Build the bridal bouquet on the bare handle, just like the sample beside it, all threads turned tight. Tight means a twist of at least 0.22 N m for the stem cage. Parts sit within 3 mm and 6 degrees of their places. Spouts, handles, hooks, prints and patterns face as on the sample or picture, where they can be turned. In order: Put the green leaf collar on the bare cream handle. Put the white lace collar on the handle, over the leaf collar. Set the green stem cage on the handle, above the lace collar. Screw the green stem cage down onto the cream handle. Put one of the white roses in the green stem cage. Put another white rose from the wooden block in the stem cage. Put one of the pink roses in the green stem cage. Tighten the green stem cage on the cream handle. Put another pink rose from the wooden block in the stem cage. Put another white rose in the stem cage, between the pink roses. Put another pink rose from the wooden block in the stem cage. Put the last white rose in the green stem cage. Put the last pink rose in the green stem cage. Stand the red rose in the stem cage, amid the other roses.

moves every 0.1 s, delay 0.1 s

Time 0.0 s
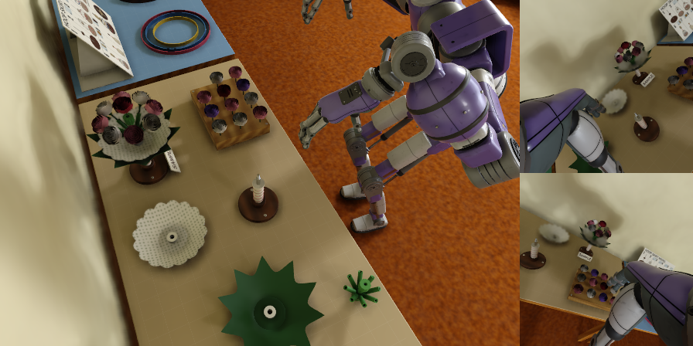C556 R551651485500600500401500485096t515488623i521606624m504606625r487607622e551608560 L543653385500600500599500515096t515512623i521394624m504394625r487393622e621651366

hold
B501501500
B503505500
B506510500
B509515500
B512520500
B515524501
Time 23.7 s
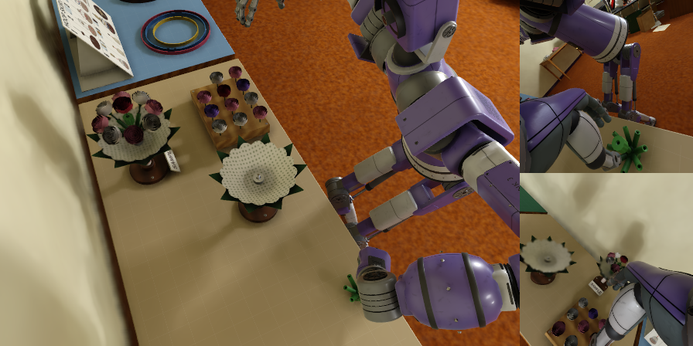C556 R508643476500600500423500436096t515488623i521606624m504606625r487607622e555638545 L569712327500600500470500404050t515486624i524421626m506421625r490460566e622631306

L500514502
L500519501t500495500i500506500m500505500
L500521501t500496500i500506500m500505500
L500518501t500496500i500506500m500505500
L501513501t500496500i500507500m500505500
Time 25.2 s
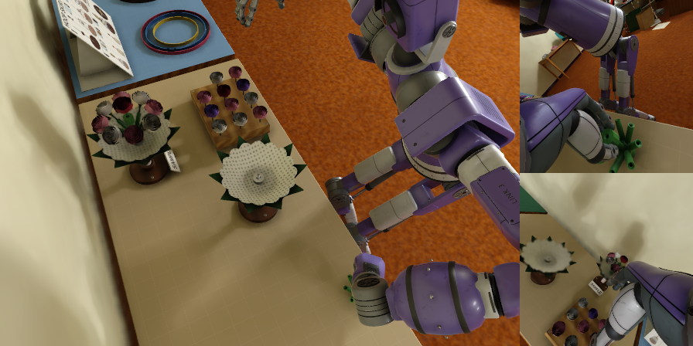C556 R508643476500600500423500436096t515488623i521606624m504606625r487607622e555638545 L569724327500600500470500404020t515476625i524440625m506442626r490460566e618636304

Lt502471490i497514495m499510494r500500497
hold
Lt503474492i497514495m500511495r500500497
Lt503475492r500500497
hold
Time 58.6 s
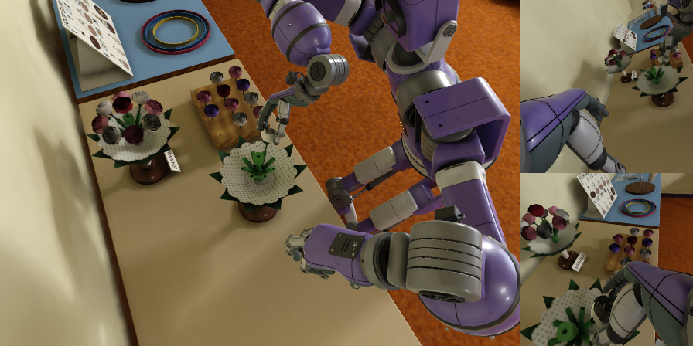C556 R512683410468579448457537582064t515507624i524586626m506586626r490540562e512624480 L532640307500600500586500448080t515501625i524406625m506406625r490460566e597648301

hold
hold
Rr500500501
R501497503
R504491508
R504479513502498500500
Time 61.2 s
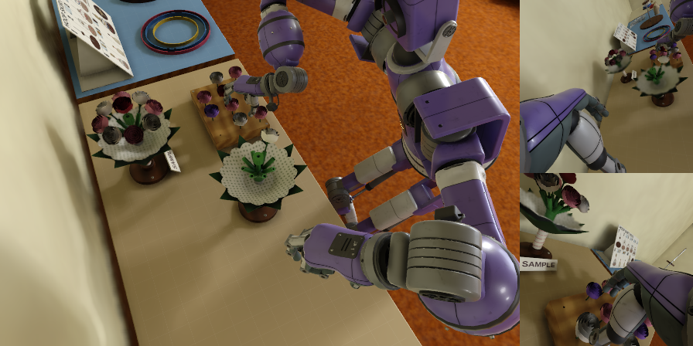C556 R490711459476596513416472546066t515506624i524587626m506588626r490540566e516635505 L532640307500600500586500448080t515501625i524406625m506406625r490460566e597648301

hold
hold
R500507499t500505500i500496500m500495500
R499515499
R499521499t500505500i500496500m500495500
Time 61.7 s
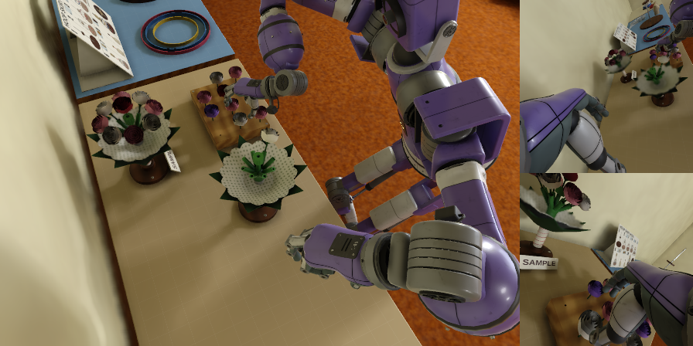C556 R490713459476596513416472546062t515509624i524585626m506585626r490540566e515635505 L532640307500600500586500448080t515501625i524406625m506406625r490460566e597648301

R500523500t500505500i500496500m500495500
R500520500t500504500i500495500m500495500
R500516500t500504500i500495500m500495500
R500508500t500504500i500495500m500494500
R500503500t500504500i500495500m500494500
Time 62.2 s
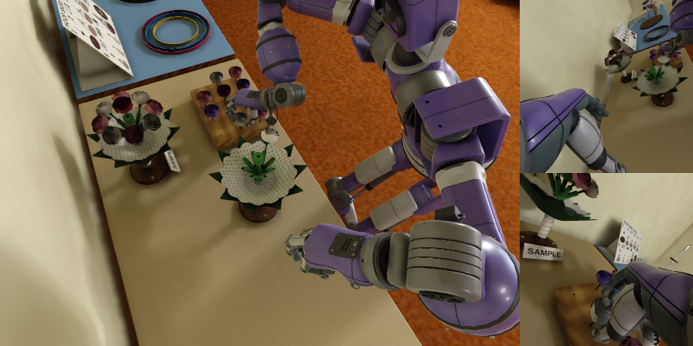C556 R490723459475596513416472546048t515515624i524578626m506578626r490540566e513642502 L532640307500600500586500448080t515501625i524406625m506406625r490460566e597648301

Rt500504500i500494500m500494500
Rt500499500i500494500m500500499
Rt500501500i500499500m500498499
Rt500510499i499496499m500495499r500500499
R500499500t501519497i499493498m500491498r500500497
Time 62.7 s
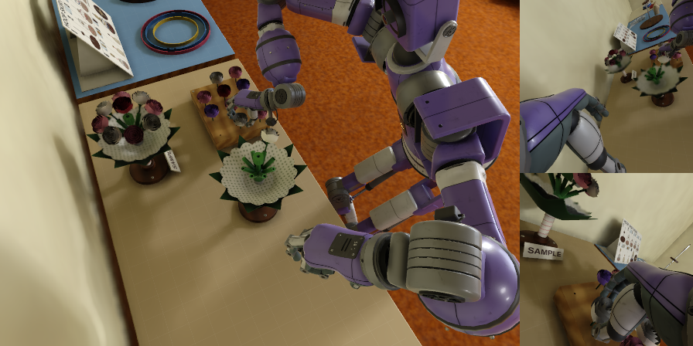C556 R490723459475596513416472546044t515515625i524573626m506574625r490540566e513643502 L532640307500600500586500448080t515501625i524406625m506406625r490460566e597648301

R500490500t502524495i499490498m500489497
R500478500t502522495r500500497
R500464500t502522495i498489498m499488497r500500497
R500453499500499499500
R500450495501497498500r500500497
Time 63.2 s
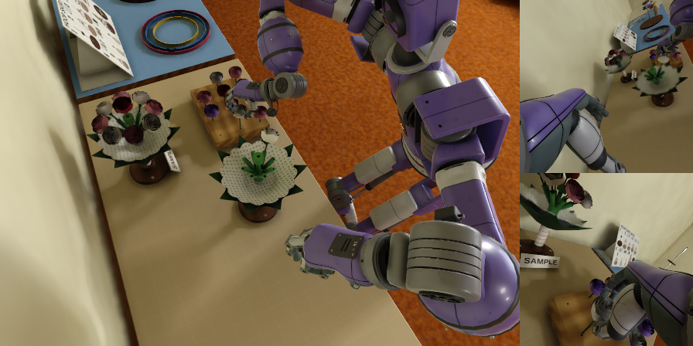C556 R490709459476596513415473546040t516518624i524573625m506573625r490540561e516634506 L532640307500600500586500448080t515501625i524406625m506406625r490460566e597648301

R500449488502493496500
R500454480504489494500t501522495r500501497e511465497
R500461474505486493500e508469491
R500465470505484492500
R501468470505484491500r500501498
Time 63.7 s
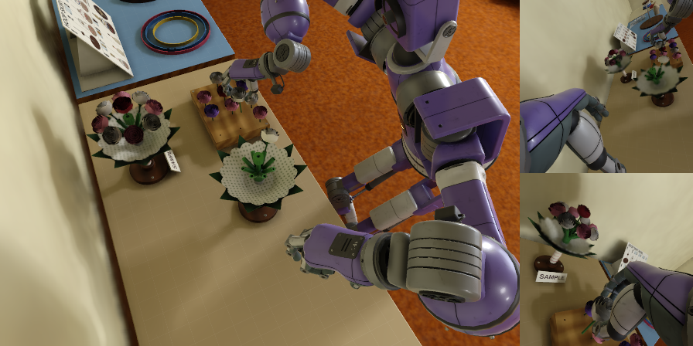C556 R490686448484597515405480525040t516518624i523573625m505573625r490541558e521617505 L532640307500600500586500448080t515501625i524406625m506406625r490460566e597648301

R500470469506484491500
R500471468505483491500
R501474467505483491500e497495485
R501476465505484492500e493500480
R500480463505484492500e494497474
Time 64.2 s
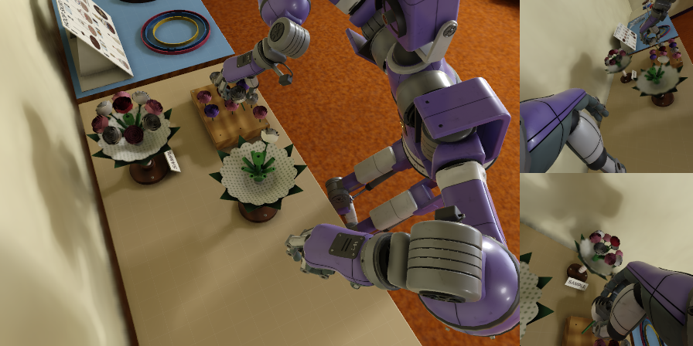C556 R491672432493598521400494497040t516518624i523573625m505573625r490542556e522612499 L532640307500600500586500448080t515501625i524406625m506406625r490460566e597647301

R500482459505484491500
R501485455505484491500
R502490453505484492500t500522495r500501500
R502493448505484492500
R502496445505484492500
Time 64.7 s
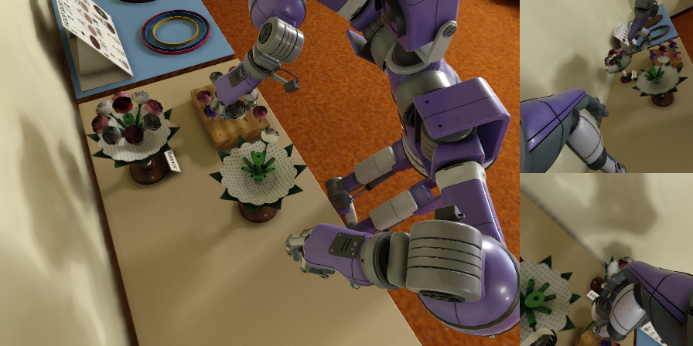C556 R492664408502595530406512467040t515518624i523573625m505573626r490543556e519610481 L532640307500600500586500448080t515501625i524406625m506406625r490460566e597648301

R502499445504485492500
R502499444504484492500
R501499445504484492500e506518443
R501501445504485492500e512521440
R501510454504486493500
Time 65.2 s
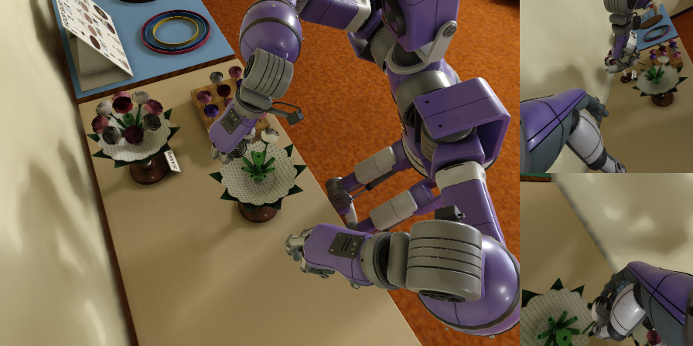C556 R493662379507592540423530444040t515518624i523573625m505573626r490543556e520616451 L532640307500600500586500448080t515501625i524406625m506406625r490460566e597648301

R502519466504488495500
R501522482502492497500
R500520494501495498500
R499511501
hold
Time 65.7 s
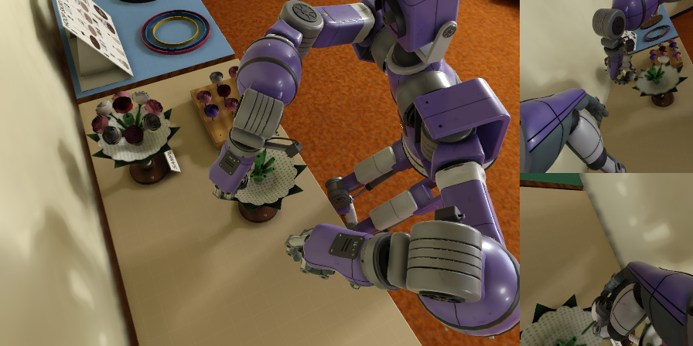C556 R494672367507589546436539434040t515518624i523573625m505573626r490543556e524626433 L532640307500600500586500448080t515501625i524406625m506406625r490460566e597648301

hold
hold
R500504504498502499500
R500508508497503498500
R500510510497503498500
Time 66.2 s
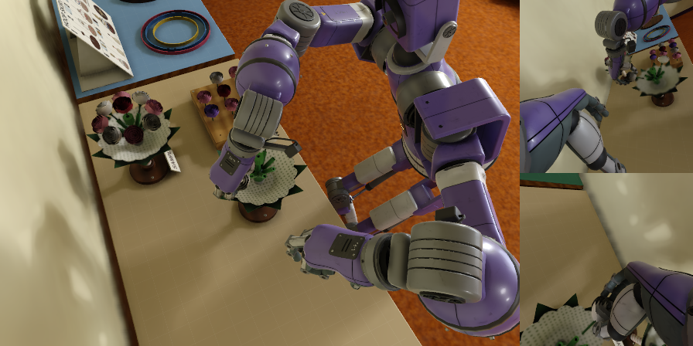C556 R494673368509589544435538435040t515518624i523573625m505573626r490543556e523626435 L532640307500600500586500448080t515501625i524406625m506406625r490460566e597648301

R501509509497503498500
R502508507
R502507506
R502508507
R503510508
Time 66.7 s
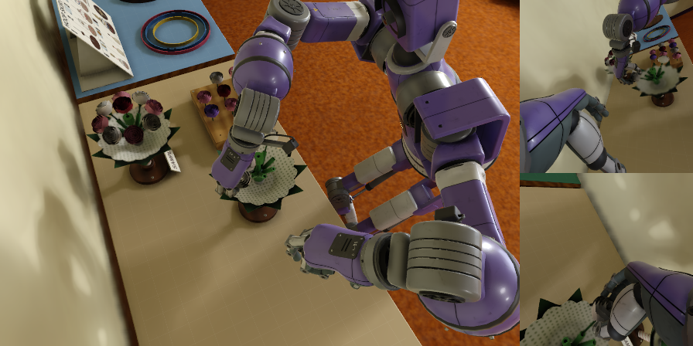C556 R495678372512591541434538435040t515518624i523573625m505573626r490543556e519627442 L532640307500600500586500448080t515501625i524406625m506406625r490460566e597648301

R504511509
R505513510
R505513510
R504511509
R502508506
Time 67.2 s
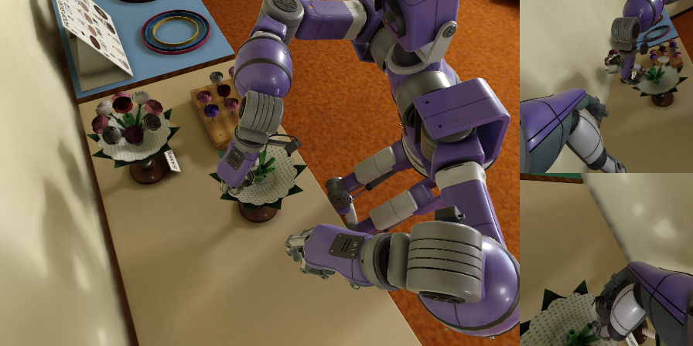C556 R497683376512591540434537435040t515519624i523573625m505573626r490543556e516629447 L532640307500600500586500448080t515501625i524406625m506406625r490460566e597648301

hold
hold
R500500500500500500500
hold
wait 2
R500500500
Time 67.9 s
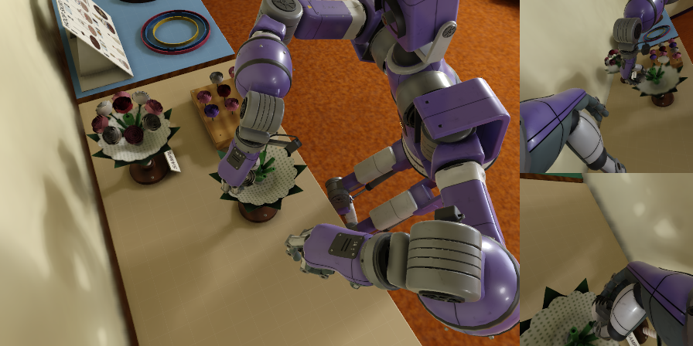C556 R497684377512591540433537435040t515519624i523573625m505573626r490543556e515629448 L532640307500600500586500448080t515501625i524406625m506406625r490460566e597648301

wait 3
Rt500515497i500492498m501492497
Rt500504500i500498500m500497500
Rt500499500i500501500m500501500
Rt500499500i499502500m499501500
Rt500499500i499502500m500502500
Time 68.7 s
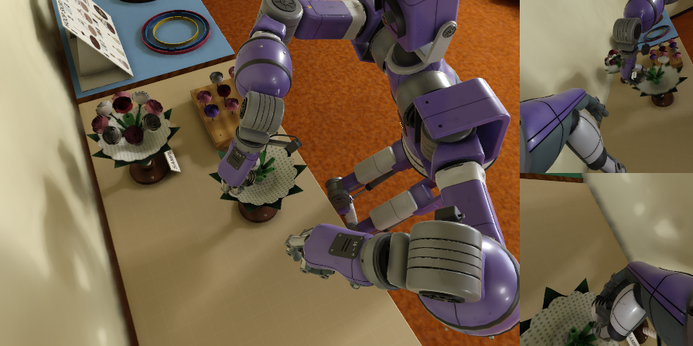C556 R497684377512591540433537435042t514517624i524574626m506574626r490543556e515629448 L532640307500600500586500448080t515501625i524406625m506406625r490460566e597648301

Rt500498500i500502500m500502500
Rt500494500i500506500m500507500r500499502
Rt500490500i500511500m500512500r500499505
Ri500510500r500497506
Rt501495500m501506500r500498506
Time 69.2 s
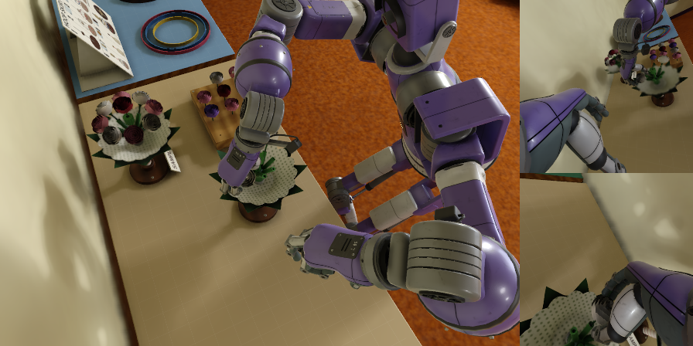C556 R497684377512591540433537435056t514511624i523581626m505582626r490542558e515629448 L532640307500600500586500448080t515501625i524406625m506406625r490460566e597648301

Rt501499500r500499505
hold
Rr500500502
hold
R499499499
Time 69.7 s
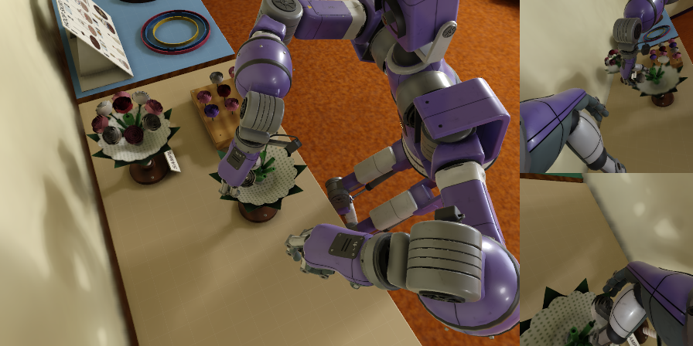C556 R497684377512591540433537435066t515506624i523587626m506588626r490540566e515629448 L532640307500600500586500448080t515501625i524406625m506406625r490460566e597648301

R497493495
R495484492500501500500
R494472498500506503500
R494464508499512506500
R494466520498516507500
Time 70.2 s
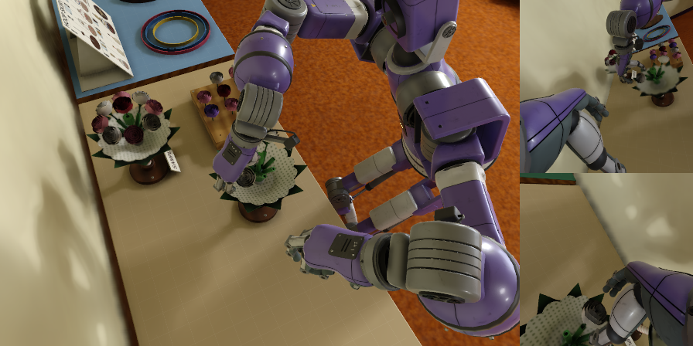C556 R495675375512591539429535439066t515506624i523587626m506588626r490540566e517626446 L532640307500600500586500448080t515501625i524406625m506406625r490460566e597648301

R495475528498517508500
R495488534498517508500
R495498538498517508500
R496503540498517508500
R496504541499518508500
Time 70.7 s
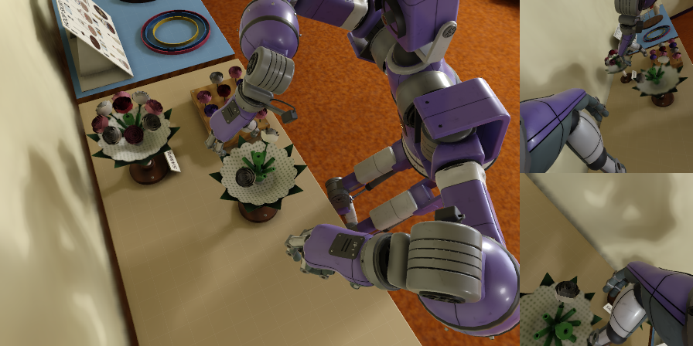C556 R492667392509594532409521464066t515506624i523587626m506588626r490540566e517617459 L532640307500600500586500448080t515501625i524406625m506406625r490460566e597648301

R496505541499518508500
R495505541498518508500
R495506540498517507500
R496507540499517507500
R496509540499517508500e503498526
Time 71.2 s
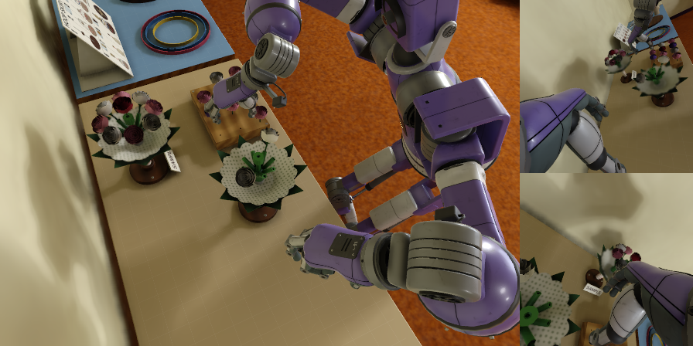C556 R490670414504596526400506495066t515506624i523587626m506588626r490540566e516615477 L532640307500600500586500448080t515501625i524406625m506406625r490460566e597648301

R496511540498517508500e504498526
R496513541498517508500e503503525
R496515540499517508500
R495517539499517508500
R496519540498518508500
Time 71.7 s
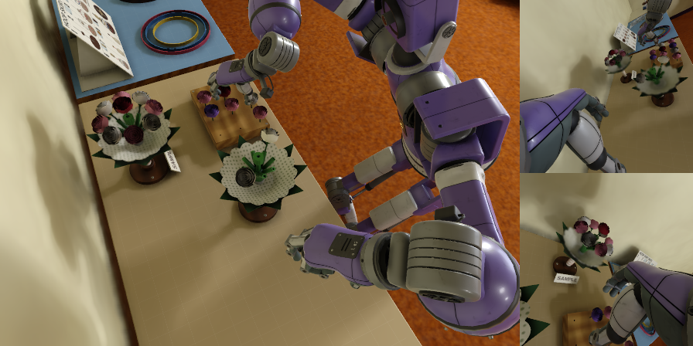C556 R487677436497597522404491527066t515506624i523587626m506588626r490540566e517616491 L532640307500600500586500448080t515501625i524406625m506406625r490460566e596648301

R496523541498518508500
R496526540498517507500e502511519
R496528539499517507500e503505515
R496528540499517508500e503507515
R496528540498517509500e502514517
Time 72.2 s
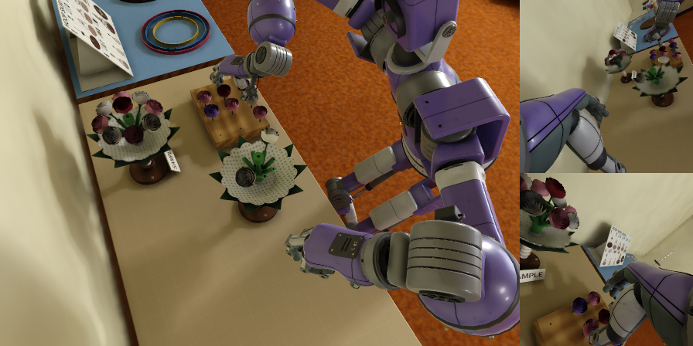C556 R484691460489597521423478559066t515506624i523587626m506588626r490540566e519623504 L532640307500600500586500448080t515501625i524406625m506406625r490460566e597648301

R496530538498517508500
R497534533499515506500
R497536525499511505500
R498529513499505503500
R500520504500502501500
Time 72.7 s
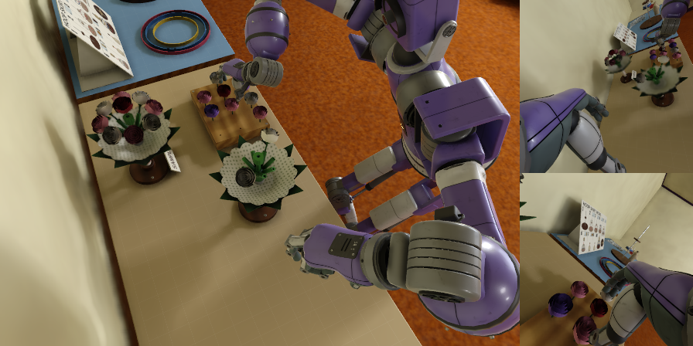C556 R483707474483596521440473576066t515506624i523587626m506588626r490540566e518632510 L532640307500600500586500448080t515501625i524406625m506406625r490460566e597648301

R500510500
hold
hold
R500501500t500501500m500499500
R500508500t500505500i500496500m500495500
R500515500
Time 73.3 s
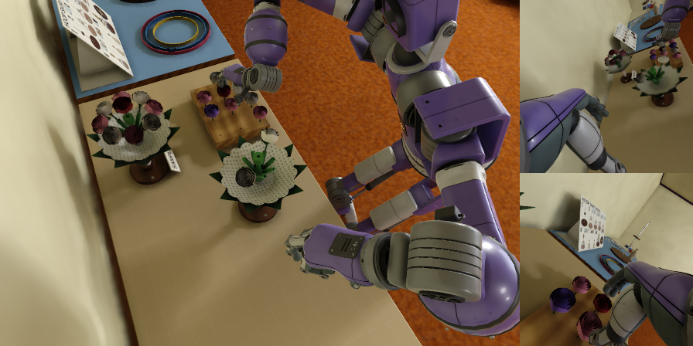C556 R483711475483596521441473576066t515506624i523587626m506588626r490540566e517635509 L532640307500600500586500448080t515501625i524406625m506406625r490460566e597648301

R499520499t500505500i500496500m500495500
R499523499t500504500i500496500m500494500
R500520499t500504500i500495500m500494500
R500515500t500504500m500494499
R500509500t500504500i500495500m500494499
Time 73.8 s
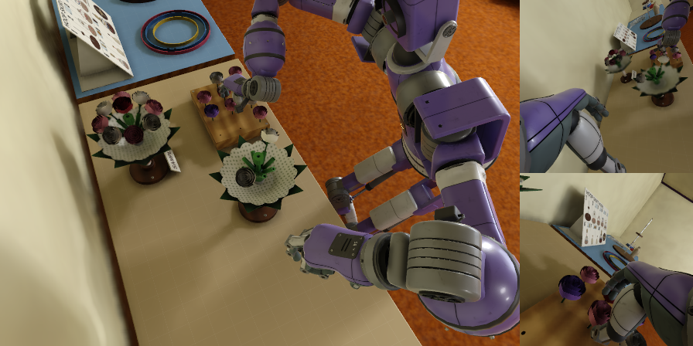C556 R482721475483596521441473576051t515513624i523580626m506579626r490540566e515641506 L532640307500600500586500448080t515501625i524406625m506406625r490460566e597648301

R500503500t500504500i500495500m500494500
Rt500504500i500495500m500500501
Rt500499500i500494500m500501500
Ri500494500
Rt500504500i500498500m500496499
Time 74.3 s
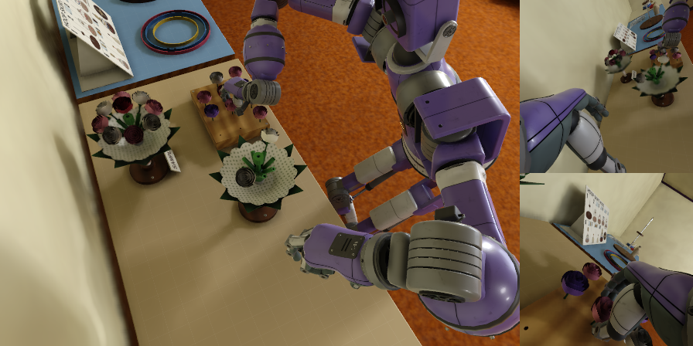C556 R482724475483596521441473576043t515516625i523574626m506576626r490540566e515643506 L532640307500600500586500448080t515501625i524406625m506406625r490460566e597648301

Rt500513498i500495498m500492498r500500498
Rt501521496i499491497m500489497r500500497
Rt501522495i499489497m499489496
Rt501522495i499489498m499488497r500500497
Rr500500497
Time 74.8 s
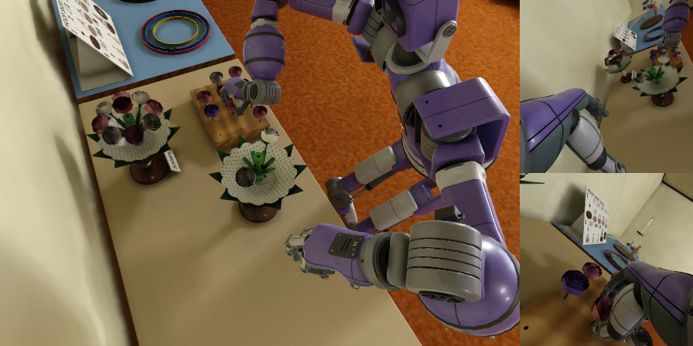C556 R482724475483596521441473576039t515519624i524571625m506574625r490540563e515643506 L532640307500600500586500448080t515501625i524406625m506406625r490460566e597648301

hold
Rr500500497
R500498500
R500489500r500501497
R500478500
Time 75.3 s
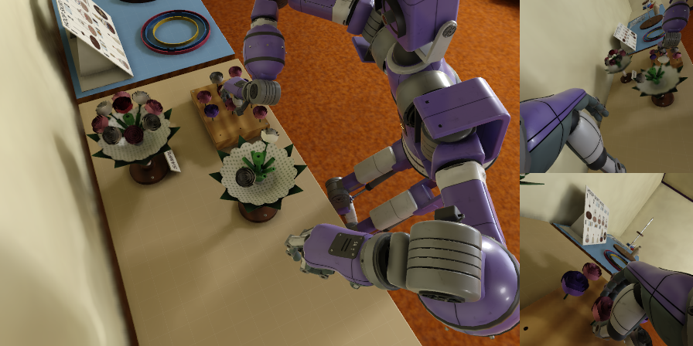C556 R482723475483596521441473576039t515519624i524571625m506574625r490540559e515643506 L532640307500600500586500448080t515501625i524406625m506406625r490460566e597648301

R500465500e507477507
R500455499r500501499e509471508
R500450493500496498500
R499450485499492495500
R498461477498488492500r499501499
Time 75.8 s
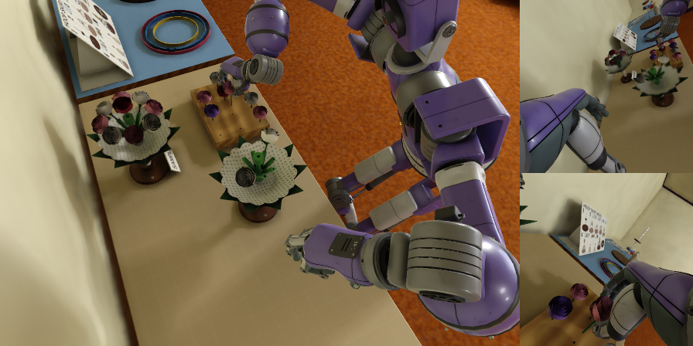C556 R482701472484597520437474574039t515519624i524571625m506574625r490542556e519631510 L532640307500600500586500448080t515501625i524406625m506406625r490460566e597648301

R497471471498486491500
R497476468498484490500
R497480468497484490500
R497481468497484490500
R497481467497484491500
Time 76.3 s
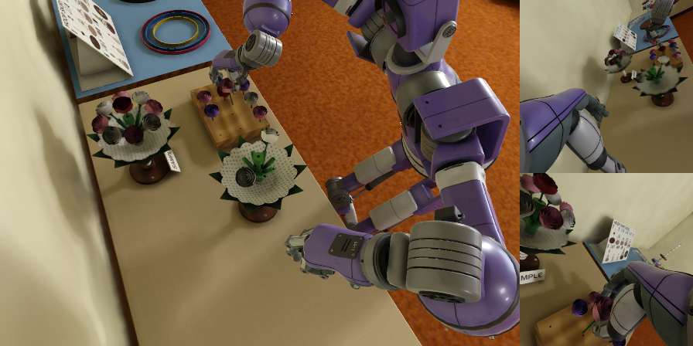C556 R481687456497599513417490554039t515519624i524571625m506574625r489543556e521621508 L532640307500600500586500448080t515501625i524406625m506406625r490460566e597648301

R496481468497484491500e500488488
R497481468497484490500e499490487
R497482467497484490500
R497483466497483491500
R497483464497484491500
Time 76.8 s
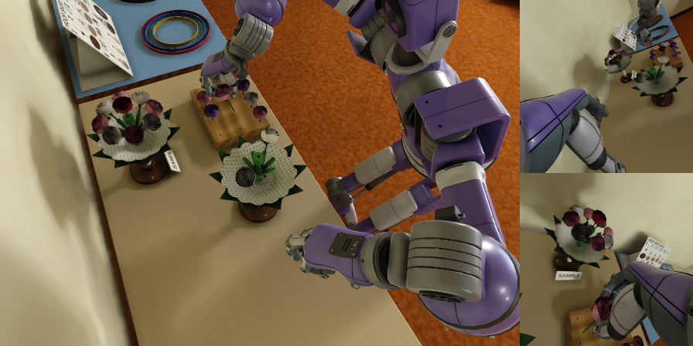C556 R480676438512599510404509527039t515519624i524571625m506574625r489543556e520617500 L532640307500600500586500448080t515501625i524406625m506406625r490460566e597648301

R497484462497484490500
R496486458497484490500
R496488454497484491500
R496491450498485491500
R496493447498485491500
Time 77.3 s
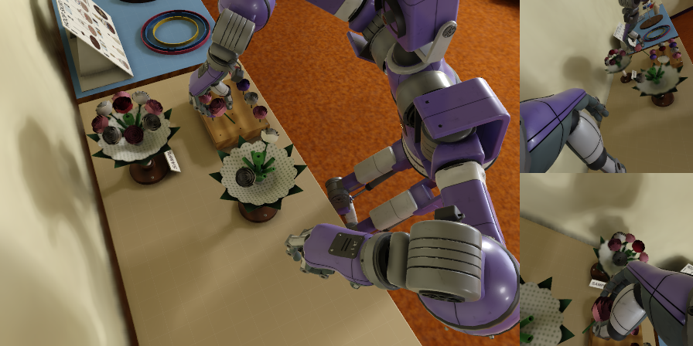C556 R479669416526596511404527497039t515519624i524571625m506574625r489543556e516617486 L532640307500600500586500448080t515501625i524406625m506406625r490460566e597648301

R496496446497486492500
R496498446497487493500
R496502449497488493500
R497505454498488493500
R499511473498491496500
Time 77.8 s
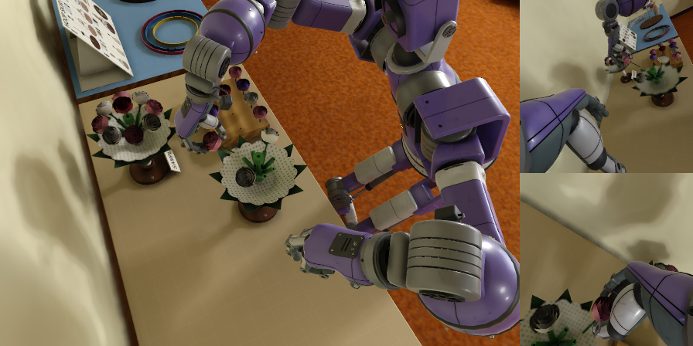C556 R478667387538591515413541472039t515519624i524571625m506574625r489543556e515623456 L532640307500600500586500448080t515501625i524406625m506406625r490460566e597648301

R501515489499494497500
R500510500499498499500
hold
R500501500
hold
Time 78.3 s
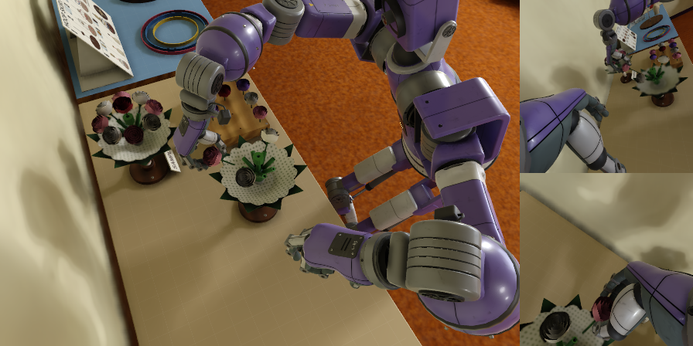C556 R478672382540590517417544465039t515519624i524571625m506574625r489543556e516627448 L532640307500600500586500448080t515501625i524406625m506406625r490460566e597648301

R500501501
R502504503499502499500
R505508504498503497500
R507510505497503497500
R507509504498502498500
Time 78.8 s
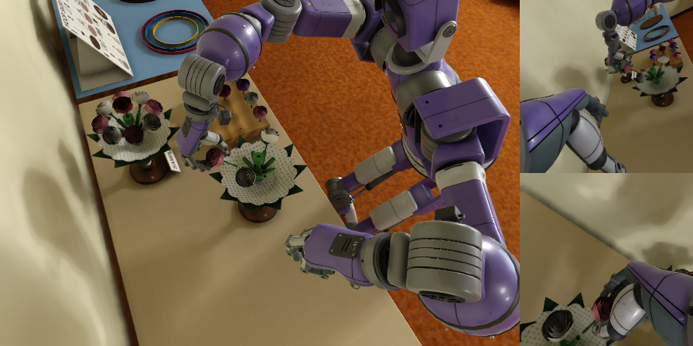C556 R480674383543589514417545466039t515519624i524571625m506574625r489543556e515628451 L532640307500600500586500448080t515501625i524406625m506406625r490460566e597648301

R507508503499501499500e497499509
R506507503
R506507503
R508510503
R509511503
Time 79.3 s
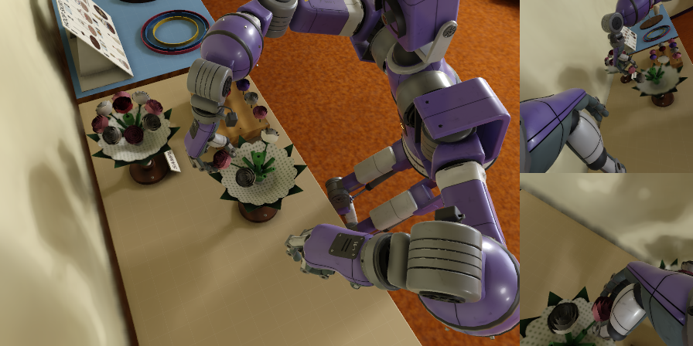C556 R483679385544589511417545467039t515519624i524571625m506574625r489543556e513629457 L532640307500600500586500448080t515501625i524406625m506406625r490460566e597648301

R510512504t500521495i498490498m501488496
R510512504
R509511504
R507507502
hold
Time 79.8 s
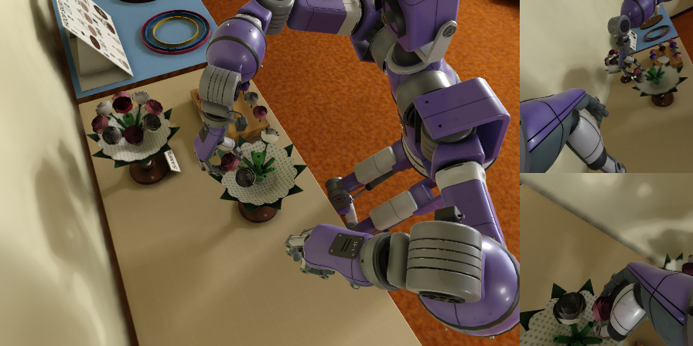C556 R488684387544589511417545467039t515519624i523571625m507574625r489543556e512630461 L532640307500600500586500448080t515501625i524406625m506406625r490460566e597648301

R502502501
hold
hold
R502502501
R503503501
hold
hold
R500500500500500500500
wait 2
Rt502521496m499488497
R500500500
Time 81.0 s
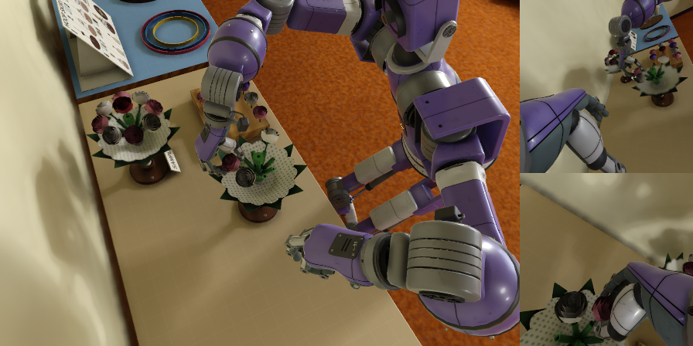C556 R488684387544589511417545467039t515519624i523571625m507574625r489543556e512630462 L532640307500600500586500448080t515501625i524406625m506406625r490460566e597648301

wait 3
Rt501515497i499493499m500491498
Rt500504500i500498500m500497500
Rt500499500i500501500m500501500
Rt500499500i500501500m500501500
Rt500499500i500502500m500502500
Rt500498500i500502500m500502500
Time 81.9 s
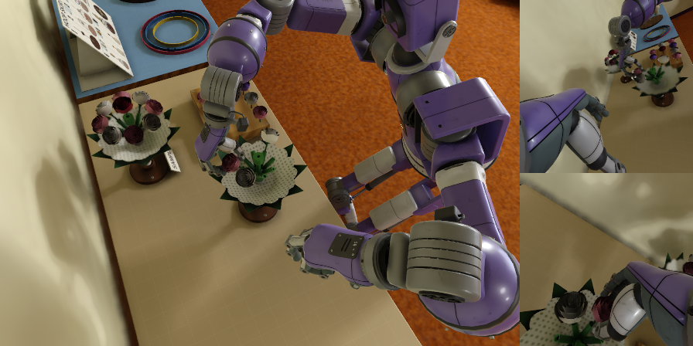C556 R488684387544589511417545467043t515517624i523574626m507576625r489543556e512630461 L532640307500600500586500448080t515501625i524406625m506406625r490460566e597648301

Rt500494500i500508500m500506500r500499502
Rt500490500i500512500m500511500r500499505
Ri500511500r501497506
Rr501498506
Rr501499505
Rr500500504
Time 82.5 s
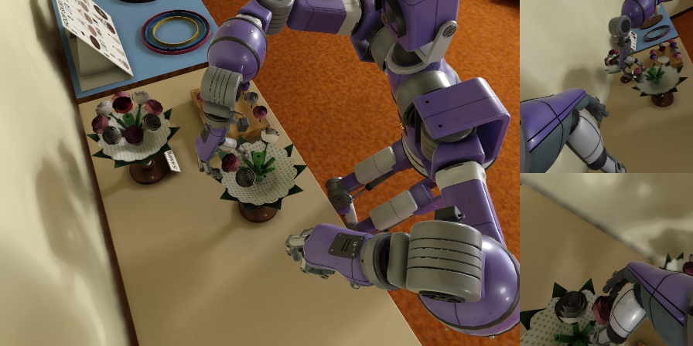C556 R488684387544589511417545467065t515507625i524586626m507587625r490540562e512630461 L532640307500600500586500448080t515501625i524406625m506406625r490460566e597648301

hold
hold
R499499500
R495494498500500499500
R491486498501501500500
